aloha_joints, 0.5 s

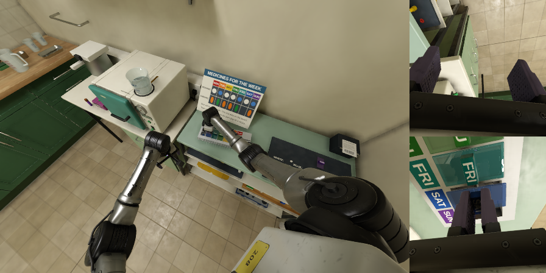R joints 27 19 -3 62 18 -90 -37, 553 -400 936, 0 0 -100, -51 86 0, 12. L joints 51 -1 -64 74 45 -100 62, 512 -76 1077, 0 0 -100, 0 100 0, 94. Torso joints 581. Base. Camera 209 -45 1714, 37 -34 -87, -67 -74 0
[0.892, -0.017, -1.112, 1.300, 0.781, -1.745, 1.080, 1.00, 0.477, 0.329, -0.049, 1.087, 0.311, -1.573, -0.648, 0.13, 0.581, 0.000, 0.000, 0.000]

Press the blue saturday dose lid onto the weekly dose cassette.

[0.892, -0.017, -1.112, 1.300, 0.781, -1.745, 1.080, 1.00, 0.479, 0.327, -0.053, 1.056, 0.310, -1.545, -0.659, 0.00, 0.581, 0.000, 0.000, 0.000]
